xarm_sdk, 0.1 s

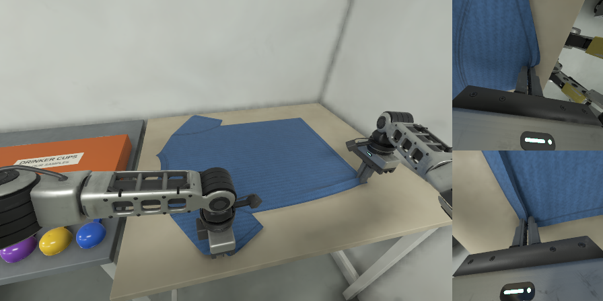R 478 -554 449, -1 0 -100, 100 -1 -1, 5. L 350 -50 449, -1 0 -100, -100 1 1, 4. Base. Head -12 38. Camera 123 -17 922, 77 -16 -61, -21 -98 0
right.set_servo_cartesian([478.5, -553.7, 448.5, -179.7, -0.1, 89.2])
right.set_gripper_position(40)
left.set_servo_cartesian([349.8, -49.7, 448.6, 179.6, -0.2, -90.6])
left.set_gripper_position(32)
base.move(0.0, 0.0, 0.0)
head.move(-12.0, 37.9)

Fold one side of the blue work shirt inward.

right.set_servo_cartesian([480.1, -554.1, 445.5, -179.7, -0.2, 89.3])
right.set_gripper_position(48)
left.set_servo_cartesian([351.1, -49.3, 446.6, 179.7, -0.1, -90.6])
left.set_gripper_position(46)
base.move(-0.1, 0.0, 0.0)
